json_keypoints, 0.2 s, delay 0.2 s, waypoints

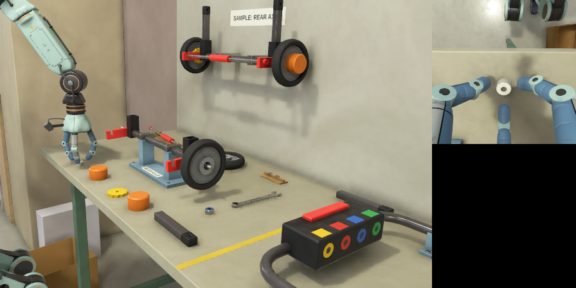R 292 -146 30, 0 -1 -100, 50 87 -1, 42, tips 0 -29 147, 25 15 146, -25 15 146. Base. Camera -109 -1444 422, 58 77 -25, 80 -60 2
{"arm": {"points": [292.6, -145.5, 149.8, 276.9, -173.3, 30.0, 307.7, -119.5, 29.5], "thumb": [0.0, -29.0, 146.8], "index": [24.8, 14.5, 146.5], "middle": [-25.3, 14.7, 146.1]}, "base": [0.0, 0.0, 0.000]}

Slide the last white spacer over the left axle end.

{"arm": {"points": [292.9, -145.0, 133.8, 277.6, -172.6, 14.1, 308.0, -119.4, 13.6], "thumb": [0.0, -28.7, 146.0], "index": [24.7, 14.3, 146.4], "middle": [-25.4, 14.7, 146.0]}, "base": [-0.1, -0.2, 0.000]}
